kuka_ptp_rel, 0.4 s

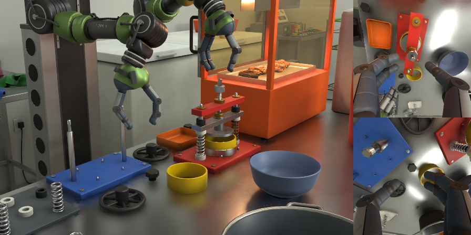R joints -12 5 87 -29 -108 -46, 497 -186 153, 22 4 -97, 54 83 15, 46, tips 0 -32 146, 12 31 147, -12 30 147. L joints -22 9 101 -18 -70 -154, 566 62 272, 6 0 -100, 100 6 6, 50, tips 0 34 145, 12 -33 146, -12 -33 147. Torso joints 837. Base. Camera 1282 -932 488, -63 72 -29, 75 66 0

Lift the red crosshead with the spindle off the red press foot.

R: PTP_REL {A1 -2.93, A2 -5.58, A3 15.62, A4 -7.87, A5 10.70, A6 -40.94}
R: GRIP(45.4)
L: PTP_REL {A1 0.23, A2 1.11, A3 -1.98, A4 1.40, A5 -0.15, A6 -1.59}
L: GRIP(50.2)
